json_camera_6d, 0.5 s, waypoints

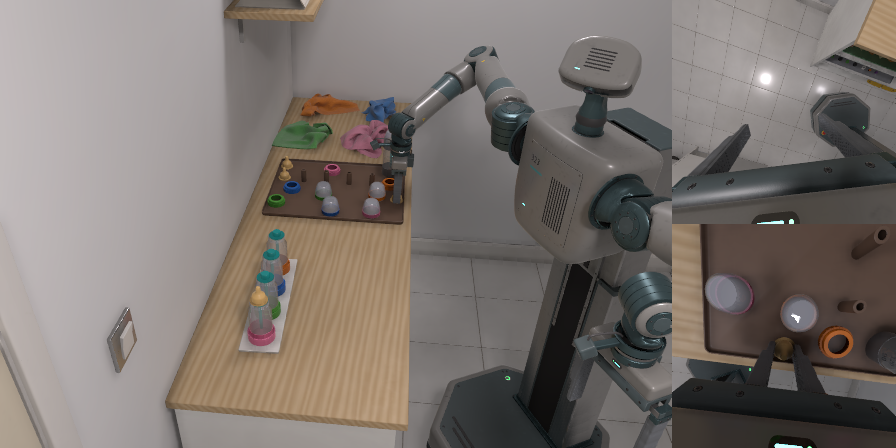R 204 -93 2060, -1 82 57, 11 -57 82, 33. L 428 322 981, -1 82 57, -35 -53 77, 128. Base. Camera 1111, 1 -82 -57
{"right": {"position": [0.204, -0.093, 2.060], "rotation": [-0.994, -0.072, 0.086, 0.112, -0.566, 0.817], "gripper": 0.033}, "left": {"position": [0.428, 0.322, 0.981], "rotation": [-0.936, 0.195, -0.292, -0.351, -0.534, 0.769], "gripper": 0.128}, "base": [0.000, 0.000, 0.000]}

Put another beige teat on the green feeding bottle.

{"right": {"position": [0.196, -0.113, 2.029], "rotation": [-0.994, -0.071, 0.086, 0.111, -0.567, 0.816], "gripper": 0.030}, "left": {"position": [0.428, 0.322, 0.981], "rotation": [-0.936, 0.194, -0.293, -0.351, -0.534, 0.769], "gripper": 0.128}, "base": [0.000, 0.000, 0.000]}
